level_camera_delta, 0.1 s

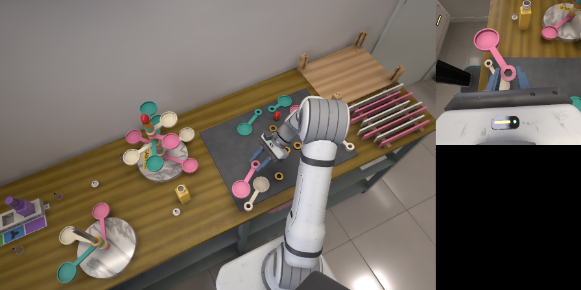R 94 1035 488, -61 71 -36, -51 0 86, 33. Base. Camera 1193, -4 87 48, 100 5 0

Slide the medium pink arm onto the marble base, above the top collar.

R446485476500491500495
